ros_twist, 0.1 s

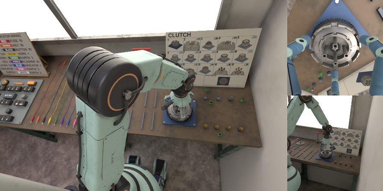R 345 -214 78, 0 0 -100, 97 23 0, 112, tips 0 -64 147, 55 32 147, -56 32 147. Base. Camera 21 -212 810, 45 23 -87, 15 -97 -18

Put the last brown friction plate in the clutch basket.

twist: {linear: {x: -0.003, y: 0.006, z: 0.050}, angular: {x: 0.00, y: 0.00, z: 0.00}}
gripper: {position: 0.114}
thumb: {thumb_x: 0.000, thumb_y: -0.019, thumb_z: 0.000}
index: {index_x: 0.020, index_y: 0.012, index_z: -0.004}
middle: {middle_x: -0.003, middle_y: 0.012, middle_z: 0.002}
cmd_vel: {linear: {x: 0.000, y: 0.000}, angular: {z: 0.00}}
